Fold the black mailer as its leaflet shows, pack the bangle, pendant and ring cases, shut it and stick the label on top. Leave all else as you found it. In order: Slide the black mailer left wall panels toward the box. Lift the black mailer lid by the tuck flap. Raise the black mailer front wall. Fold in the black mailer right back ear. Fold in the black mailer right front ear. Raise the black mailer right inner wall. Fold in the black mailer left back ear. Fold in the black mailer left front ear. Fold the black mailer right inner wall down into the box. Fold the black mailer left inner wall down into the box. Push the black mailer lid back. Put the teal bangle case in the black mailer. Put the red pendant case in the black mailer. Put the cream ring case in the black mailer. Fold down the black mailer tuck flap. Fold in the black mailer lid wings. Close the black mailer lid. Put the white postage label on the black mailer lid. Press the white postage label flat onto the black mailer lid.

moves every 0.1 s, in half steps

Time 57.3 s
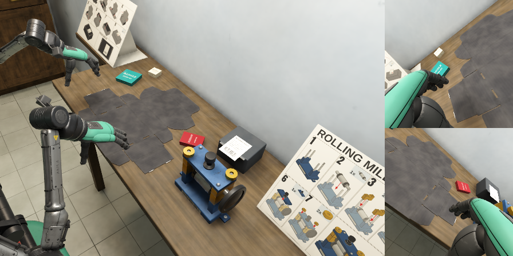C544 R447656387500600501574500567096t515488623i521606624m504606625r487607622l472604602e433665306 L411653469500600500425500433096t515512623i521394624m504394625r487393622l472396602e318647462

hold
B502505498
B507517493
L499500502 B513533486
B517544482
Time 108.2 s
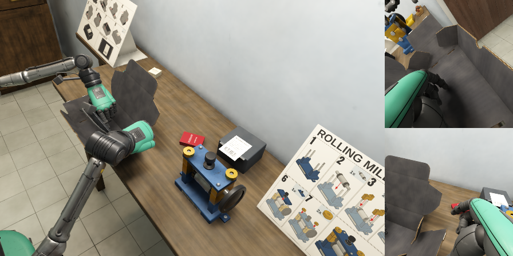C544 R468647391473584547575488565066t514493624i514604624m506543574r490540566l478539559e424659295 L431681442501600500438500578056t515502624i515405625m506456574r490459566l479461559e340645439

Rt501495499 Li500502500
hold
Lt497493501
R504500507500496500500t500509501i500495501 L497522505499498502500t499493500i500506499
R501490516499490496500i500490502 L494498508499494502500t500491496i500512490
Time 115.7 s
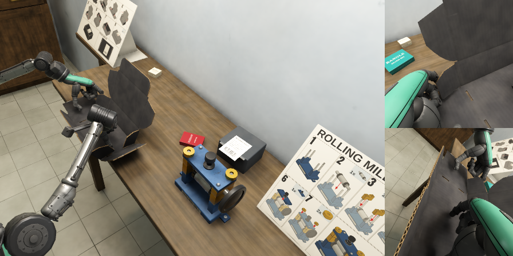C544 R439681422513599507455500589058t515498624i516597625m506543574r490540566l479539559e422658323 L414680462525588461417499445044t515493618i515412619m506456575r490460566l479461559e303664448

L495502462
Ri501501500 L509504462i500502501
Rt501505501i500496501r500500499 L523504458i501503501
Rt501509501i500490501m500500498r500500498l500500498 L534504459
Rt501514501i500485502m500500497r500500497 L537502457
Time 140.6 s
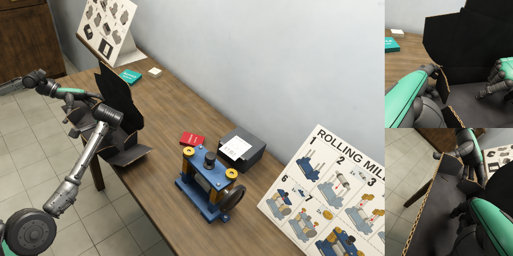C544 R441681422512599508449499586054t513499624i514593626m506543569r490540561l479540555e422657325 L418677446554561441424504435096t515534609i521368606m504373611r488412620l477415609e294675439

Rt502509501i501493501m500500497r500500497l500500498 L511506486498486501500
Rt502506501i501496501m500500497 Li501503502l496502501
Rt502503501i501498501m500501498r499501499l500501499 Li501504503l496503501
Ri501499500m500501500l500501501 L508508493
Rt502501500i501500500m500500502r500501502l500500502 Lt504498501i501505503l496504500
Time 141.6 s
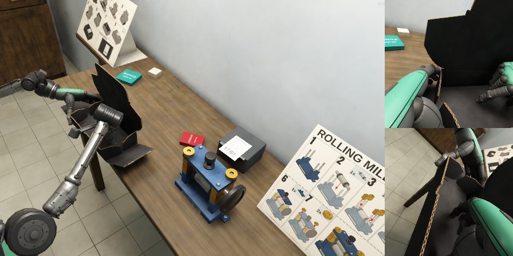C544 R441681422512599508449499586053t512501624i514593625m506544568r490541561l478540555e422657325 L418677446556560443428501430096t514520617i521377611m504378612r487377611l471381591e295676438

Rm500500502r500499502l500500502 L509500502495500506500t501491503i500512507m500506505r500504503l501503503
Rm500500502 L509498502t501500501i500507505m500503505r500506505l501505505
Rm500500502r500500502 L507500502497500503500t502503500i500504504
Rt502501500i501499500 Lt503504498i500503502m500501501
Rt502505500i501495500m500500499r499500500 Lt503504498i500502501
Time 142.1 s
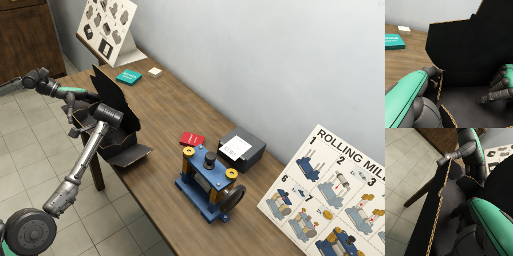C544 R441681422513599508449499586052t512501625i514593626m506543571r490541563l478540557e422657325 L419676446555560442429498430096t513524616i521379614m504380616r487383615l472386595e296675439

Rt502507501i501493501m500500497r499500497l501500498 Lt502504498i500501501m500499500
Rt502505501i501495501 Lt501503498
Rt502503501i501497501m500500497l500501498 L506502498i500500501
Rt502502500i501498500m500500499r500501499l500500499 Lt500502499m501500500
Rt502501500i501499500r500501500 Li500501500
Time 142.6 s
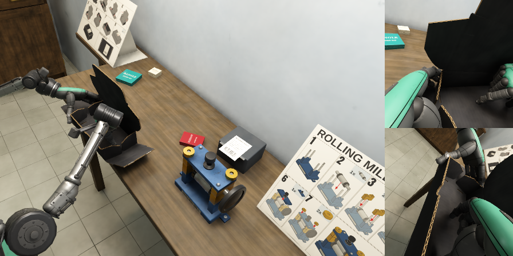C544 R441681422513599508449499586053t513501624i514593626m506544567r490541560l478540554e422657325 L419676446555560442428498430096t514527614i521377614m504378616r487383616l472386595e296675439

Rt502500500m500500502r500500501l501499501 L507504502i500501500
Ri501500500r500500502l501499502 L507504502500500500500
Rm500500503 L507502502
Rt502499500r500500502l500500502 L507502502
Ri501501500m500500502
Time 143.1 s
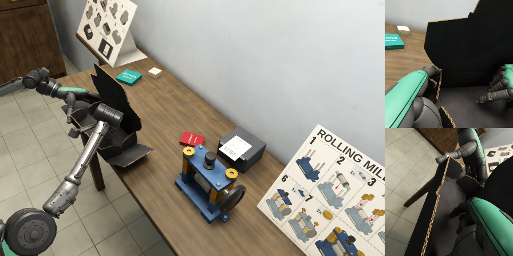C544 R441681422513599508449500586053t513501624i514593625m506543571r490541563l479539557e422657325 L419676446555560442428498430096t513529613i521377613m504378616r487383616l472386595e297675439

Rr500499502
Rm500500501 Lt502500500
Rm500500501l501500501 Li504506505m500506506r500515505l499508506
Li507506505m499506506r500516505l498509507
Rm500500501 Li508507505m499506506r500517504l497514509
Li508507505m499506506r500517503l499514507
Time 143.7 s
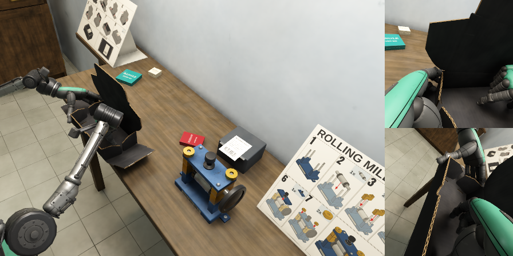C544 R441681422512599508449499586053t513500624i514593625m506543572r490540564l479539558e422657325 L419676447555560442429498430096t514529613i524379616m504381621r487397620l470395602e297675439

Li505507505m499506506r500517502l500513506
Li502507504m499506505r501517501l500514505
Li499507504m499499502r501516499l499515504
Li496506504m500491498r502512499l498515504
hold
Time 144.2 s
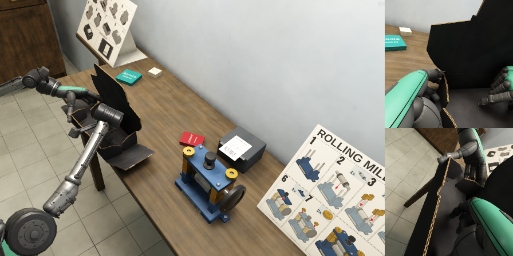C544 R441681422512599508449499586053t513500624i514593625m506543573r490540564l479539558e422657325 L419676447556560443429498429096t514529613i523378616m503380625r488422621l473415609e297675439

Li499500500m501495496r500483500l500503500
Li502501501m501498497r499484501l501495497
Li504499499m500500498r498484500l503494497
Li505500500r498490499l501496498
Li505503502r498494498l499501500
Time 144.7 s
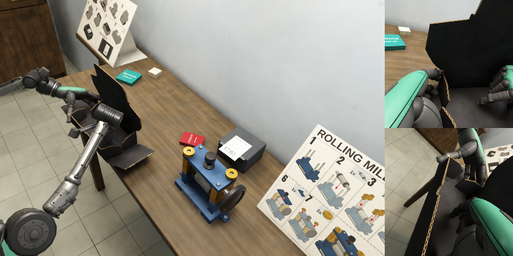C544 R441681422513599508449499586053t513500624i514593625m506543573r490540564l479539558e422657325 L419676447555560442429498430096t514530613i523375614m504374621r487405622l475413608e296675439

Li504507505r500500499l498503501
hold
Li498505503r502507501l498503501
Lr501506501l498504502
Lt501499501i499503502r501507501l497505502
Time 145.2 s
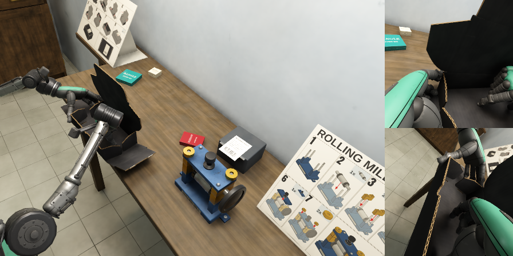C544 R441681422513599508449499586053t513500624i514593625m506543573r490540564l479539558e422657325 L419676447556560442429498429096t514529613i522376615m504375621r487408621l473417609e297675439

Lr501508501
Li502502501r501508501
Lr501505501l499502500
hold
hold
L505508496i502506503r499490498l500496498
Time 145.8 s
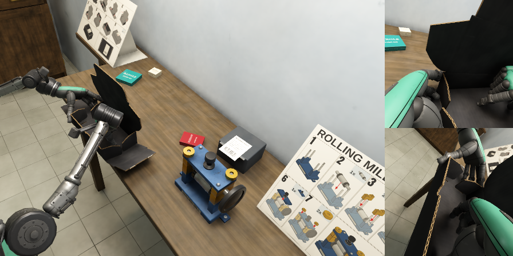C544 R441681422513599508449499586053t513500624i514593625m506543573r490540564l479539558e422657325 L419676447556560443429499430096t514528614i522375615m504375621r488416623l473420610e296675439

L503510497r498489498l500493498
L504510499r498489498l500492497
L503512497r500499500l499498500
L503512497t500499501r501504501l499503501
L503514497l499505502
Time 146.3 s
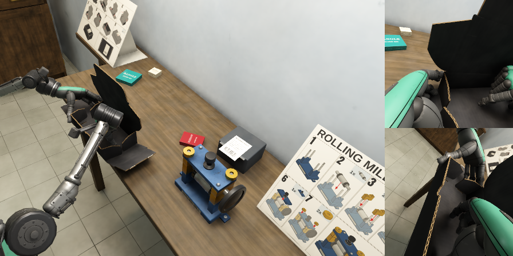C544 R441681422513599508449500586053t513500624i514593625m506543573r490540564l479539558e422657325 L419676448556560443429499430096t515528614i523377616m504375621r487407621l474413608e296675439

hold
hold
Li500506503l497505501
Ll496506501
Li500498499l496508501
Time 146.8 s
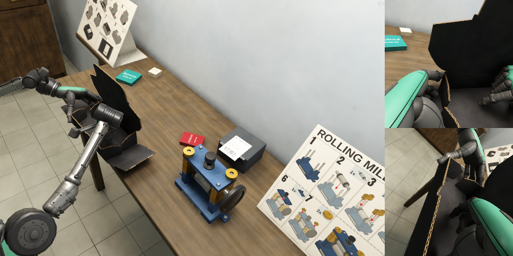C544 R441681422513599508449500586053t513500624i514593625m506543573r490540564l479539558e422657325 L419676448556560443429499430096t515528615i523379617m504375621r488410622l475416609e296675439

Li501496497
Li502494496
Li503495497l495503501
Li503497498r500501500l495500501
Li503501500l496500501
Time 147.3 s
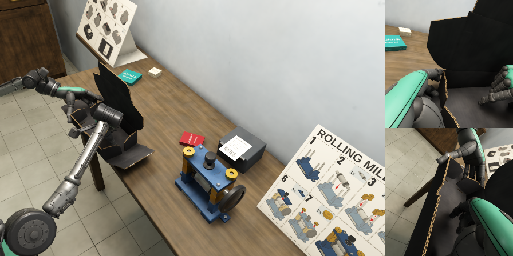C544 R441681422513599508449500586053t512501624i514593625m506543573r490540564l479539558e422657325 L419676447556560443429499430096t515528615i524373613m504375621r488410622l475419609e296675439

hold
hold
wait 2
L508512500
L511512501
hold
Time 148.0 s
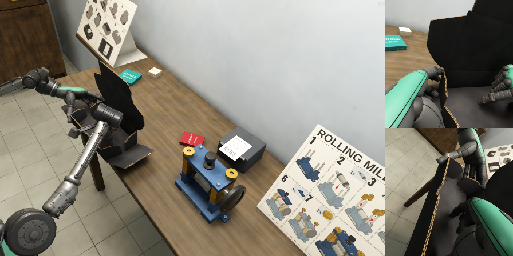C544 R441681422513599508449500586053t512501624i514593625m506543573r490540564l479539558e422657325 L419676447555561443429499430096t515528615i526374613m504375621r488410622l476419610e296675439

hold
Li496506504r500499500l496496499
Li495506504l496494498
Li494506504l496493498
Li496506504r500499500l495492498
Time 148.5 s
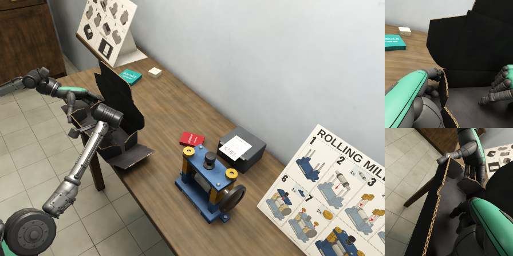C544 R441681422513599508449500586053t512501624i514593625m506543573r490540564l479539558e422657325 L419676447555560442429499430096t515528615i521376614m504375621r488410622l475415608e296675439

Li499506504l494494499
Li504507504l494498501
Li508506504l495505503
Li510506503l494507503
Li510504502r500501500l494510503
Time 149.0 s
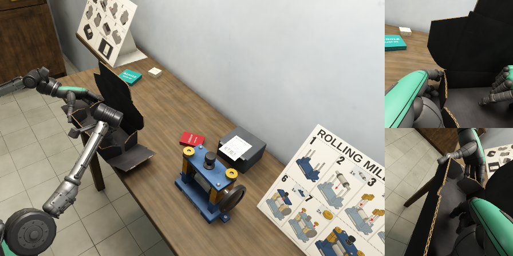C544 R441681422513599508449500586053t512501624i514593625m506543573r490540564l479539558e422657325 L419676448556560443429499430096t515528615i523378616m504375621r487409622l475413609e296675439

Li510503501l495513502
Li507500500
Li501499500l495507501
hold
hold
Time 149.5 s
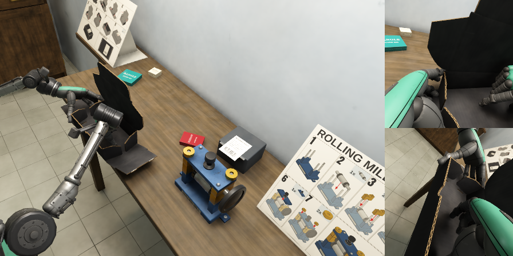C544 R441681422513599508449500586053t512501624i514593625m506543573r490540564l479539558e422657325 L419676448556560443429499430096t515528615i528375614m504375621r487410622l476421610e296675439

hold
hold
R508528498
R508522498
R506514498
R506504498
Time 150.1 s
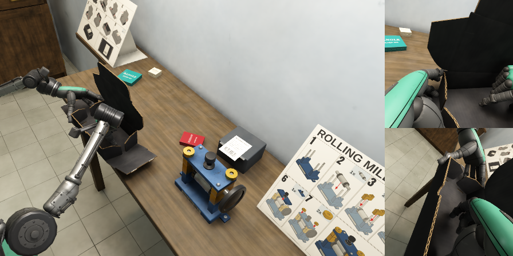C544 R442681422512599507449500586053t513501624i514594625m506543573r490540564l479539558e422657325 L419676448556560443429499430096t515528615i528375614m504375621r487410622l476421610e296675439

R504488499t502498500
R504474499
R502474499t501498500i501501500m500500502r500500502l500500501 Li492500500l497493498
Ri500501500 Li489499498l498494498
Rm500500501 Li489498497l500494497
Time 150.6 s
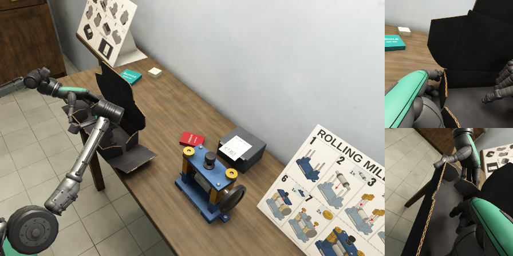C544 R442677422512599507449500586056t515498624i515595625m506543574r490540566l479539559e423655326 L420677448555560442429499430096t515528615i519375614m504375621r488410621l477417608e296675439

Li493495495l498492497
Li500494495r498501501l496493499
Li506495497r497501501l496500501
R501502502
R501504502 Li511503502r499501500l495509503
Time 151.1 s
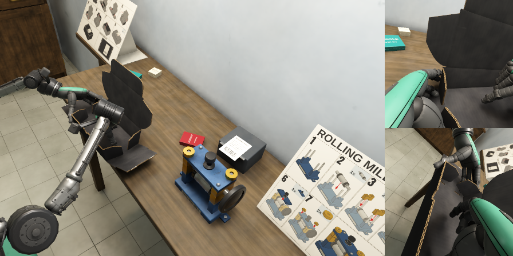C544 R442677422512599507449500586056t515498624i515595625m506543574r490540566l479539559e423655326 L420677448555560442429499430096t515528615i520371611m503374621r488410622l475411607e296675439

R501504502 Li511506504l494508503
Li511507504r499500499l494508503
Li510502501r498499499l493509503
Li506496497r498498499l493509502
Li501494495r499497500l493508501
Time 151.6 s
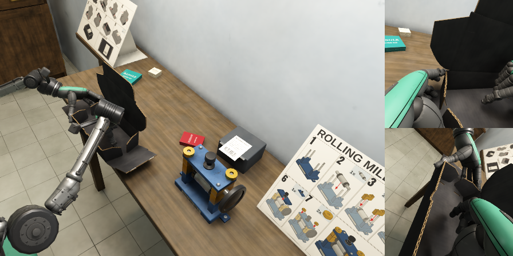C544 R442678422512599507449500586056t515498624i515595625m506543574r490540566l479539559e423655326 L420676448556560443429500430096t515528615i531375614m504374621r486410621l476418610e296675439

hold
Li489500500r503501502l497495498
Li489498498r504502502l499494497
R504508499 Li489497497r504504502l500493497
R508520493 Li492496496r501505501l500491497
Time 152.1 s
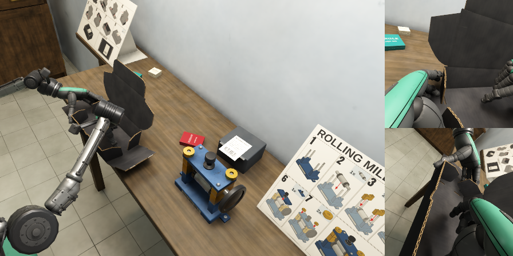C544 R442679422512599507449500586056t515498624i515595625m506543574r490540566l479539559e423656326 L420677447555560442428499430096t515528615i517374613m504374621r491410623l477414607e296675439

R510528491 Li500496497r497505499l497495500
R507528494 Li505500500r493502498l494503503
R503524497
R502530499498500501500 Li511503502r496497499l495511503
R502534499t500501500 Li511499499r497495500l495514503
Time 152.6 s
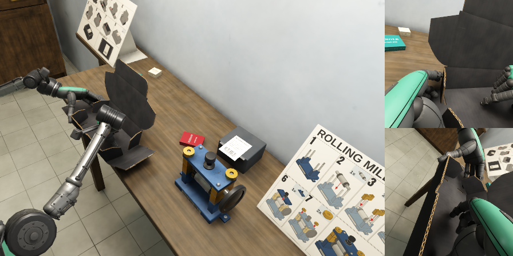C544 R443681421512599508449500586057t514497624i514595625m506543574r490540566l479539559e422657325 L419676448556560443429499430096t514528615i520376615m503374621r486411621l475415609e296675439

Li512495496r499493501l496516502
Li512495495r500494501l495513501
Rt502503501i502501501 Li510495495r502496501l495507500
Li506494495r503500501l494496500
hold
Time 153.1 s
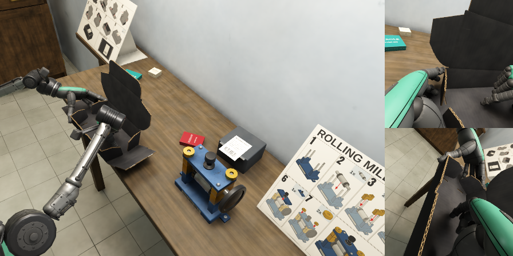C544 R443681421512599508449499586057t514497624i514594626m506543574r490540566l479539559e422657325 L419676447556560443429499430096t515528615i532370610m504374621r488406622l476425610e296675439

Rt502503501i502501500 Li500498498r500506499l498486498
Ri503501500 L506514500496498501500i498501501r499504499l499486498
Rt503503501 L508514500496496501500i497502502l500486497
Ri503501500 L508512498498494501500i497502501r498501500l498488497
Rt503504501 L507512496499494502500i497502501r496501500l495496499
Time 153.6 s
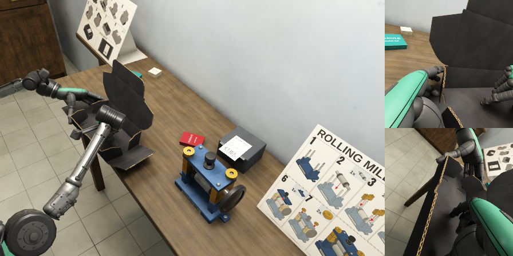C544 R443681421512599508449499586057t514497624i515594626m506543574r490540566l479539559e422657325 L419677447557560444431499428096t514528615i528369610m504374621r489410621l476406606e296676438

L507512496i497501501r495501501l496505502
Ri503502500
L506514500497498503500i498501501r499501501l496516504
Rt503504500 Li498502501l496516503
Li497502501r501501500l496516503
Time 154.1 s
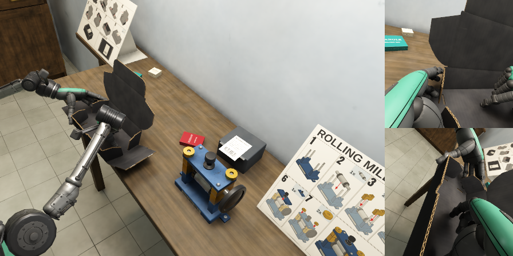C544 R443681421512599508450500586056t515498624i515595625m506543574r490540566l479539559e422657325 L420676447558560445432500427096t513528615i524370611m504374621r487411622l476417609e296676438

Li497502501l496515501
Li497502501r501499499
Rt503505501 L504516499i497502501l494503500
L504514499t501500500i499501500r500499500l497495500
L502510501i501500500r500501501l499497500
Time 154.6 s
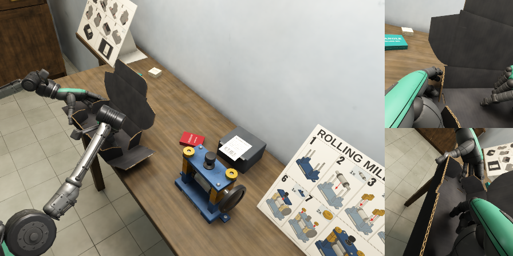C544 R443681421512599508449500586057t515498624i515595625m506543574r490540566l479539559e422657325 L420677447558560445432499427096t513528615i520372611m504374621r488409621l478425609e296676438

Ri503501499 L502504506t500501499i502498499m500499499r500501501l499499500
L501500510t500502499i502498499m500498499r499500500l500498500
L500496513498502501500t500503498i501497498m500497498r499499500
Ri502500501 L498498515500510500500t500503498i500497498m500497498r499497500l499497501
L499502519501516498500t501505495i500497496m500496495r500491500l498492501
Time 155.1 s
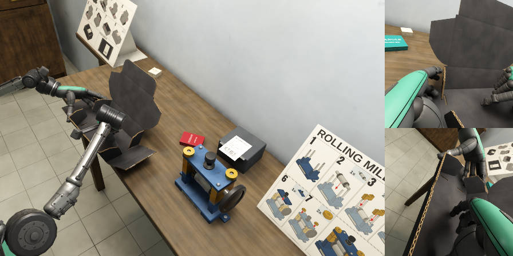C544 R443681421512599507450500586057t515498624i515596625m506543574r490540566l479539559e422657325 L419676448555560442429499430096t513531612i522368608m503371619r488408622l477420610e296675439

Rt503505501 L502510522501520498500t501506493i499498495m500493489r500481498l496485498
L504512522503524495500t502504494i499499496r500479495l497483495
Ri502499501 L507512517503526495500t501502497i499501499m500499493r500481492l496480491
L510512512503526497500i499503502r500485490l497478487
Rt503506501 L515512502501524498500i500503502m501503499r500485488l496474481
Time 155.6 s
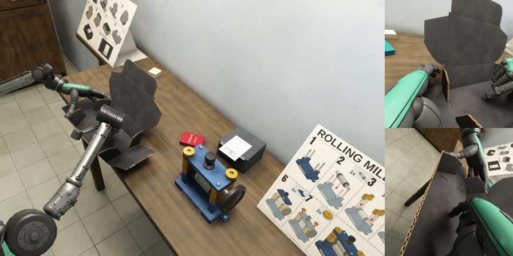C544 R443681421512599508449499586057t515498624i515595626m506543574r490540566l479539559e422657325 L419678451544560433416503447096t515537606i521369606m504368608r488379612l473392600e300672441

L517510493499520498500l497480482
Rt502506501 L509508487500508500500m500501500r500492494l498490490
Ri501500500 L499504484500496500500l499496495
L493504483502490499500i501502501l499496495
L493502485502492499500i501502502
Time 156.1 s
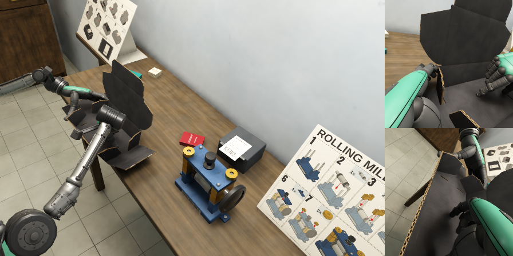C544 R443681421512599508449500586057t515498624i515595625m506543574r490540566l479539559e422657325 L419678448544560433415505448096t515537606i521369606m504369608r488369605l470377586e300673441

R502534499 L498504492500496500500
Ri502499500 Li500502502
Rt503507501 L502504501i500503502
Rt503507502
hold
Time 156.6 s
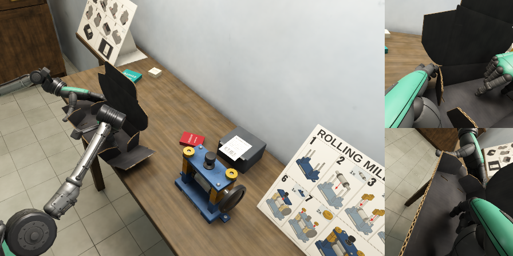C544 R443681421512599507449500586057t515498625i515595625m506543574r490540566l479539559e422657325 L419678447545559433415505447096t515537606i521370607m504369608r488369605l470376585e299673440

hold
L504504499501498502500i500503502
Rt502507501 L500500492497492505500
Ri501499501 L499498484494486508500
Rt502507500 L504498480494476508500
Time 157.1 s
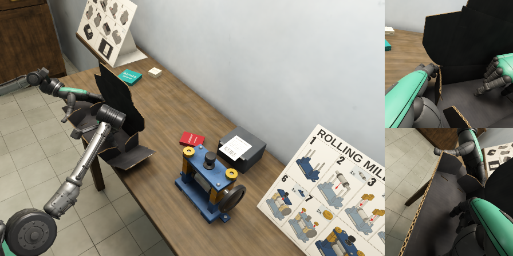C544 R443681421512599507449500586056t515498625i515595625m506543574r490540566l479539559e422657325 L418677445548560435419501441096t515537606i521370607m504369608r488369605l470376585e297674440

L513502480497468505500
L512504486499476502500
L508504493500490500500
Ri502498501 Lt502500501
Lt503500501
Rt503508501 Lt504500500i500504503
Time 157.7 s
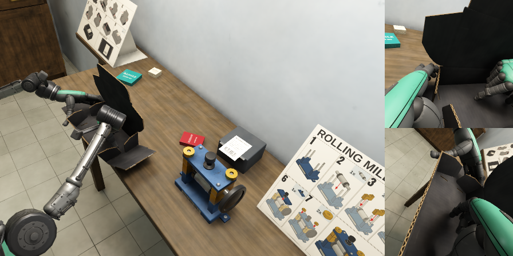C544 R443681421512599508449499586057t515498624i515595626m506543574r490540566l479539559e422657325 L419677443555560441427499432096t512536606i521370606m504369608r488369605l470376585e296675438

L508504498t503496504i500501501m500505504r500505504l501502503
L509502502t502491506i500506504m500504502r500506505l501504504
L510500505499498502500t502480512i499512507m500507502
Rt502509501i501499500 L511500507t503470515i499517509m500508502
L510502505499496502500m500506502
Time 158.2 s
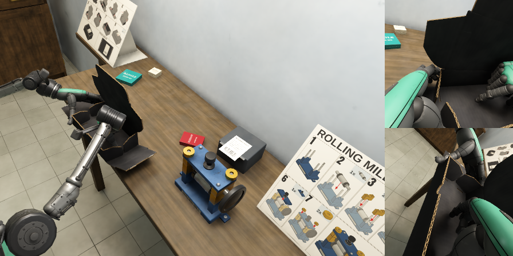C544 R443681421512599508449499586057t515498624i515595626m506543574r490540566l479539559e422657325 L420676444554560441427498432096t512522615i521378612m504378611r488375609l471380589e297675439

L509504503498496501500i500512506m500504503r500502502l500501502
Rt503509501 L511504503t504486507r500503502l501502502
Lt505491505r500503502l501502503
L511506503t505496503i499505503m500500501
Ri502498500 Lt505501499i499502501m500499500
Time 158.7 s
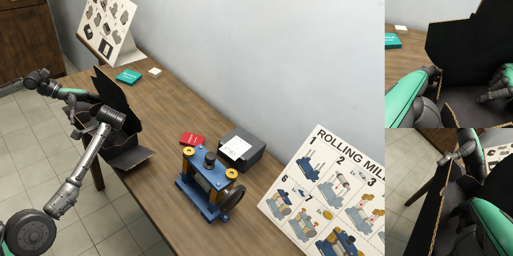C544 R443681421512599508449500586056t515498624i515596625m506543574r490540566l479539559e422657325 L420676445555560441428498431096t512520618i521380613m504380613r488378612l472382591e297675439

Lt504504498i499501502m500500502r500501501
Li499502502m500500501r500504503l500503503
Lt501503499m500500502r500505504l500504504
Rt503509502i502497501 Lt500502499i501502502
hold
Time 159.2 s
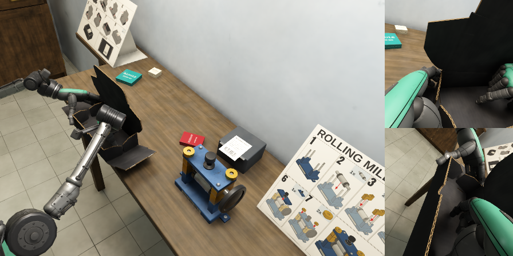C544 R443681421512599507449500586056t515498624i515596625m506543574r490540566l479539559e422657325 L421676445555560442428498430096t514525615i521379614m504379615r488383616l472386595e297675439

Lt500501499i501501501l500501501
Rt503509501i502497501
Lt500501500i501500500
hold
L505504503
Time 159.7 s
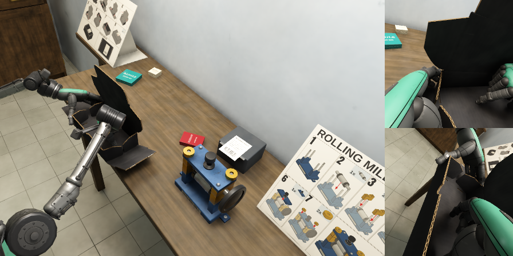C544 R443681421512599507449500586056t515498625i515596625m506543574r490540566l479539559e422657325 L421676445555560442428498430096t514527615i521378614m504379616r488383616l472387596e297675438

Lm500499500
L506504505
L506506505
Ri502496502
hold
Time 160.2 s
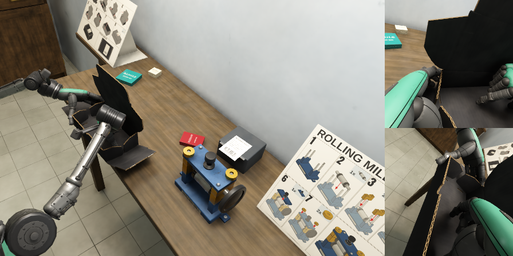C544 R443681421512599507449500586056t515498625i515595626m506543574r490540566l479539559e422657325 L421677445555560442428498430096t514527614i521378614m504378616r488383616l472387596e298675439

hold
hold
Ri502496500
Rt503509500 Ll500507506
Ll498509507
Ll497514509
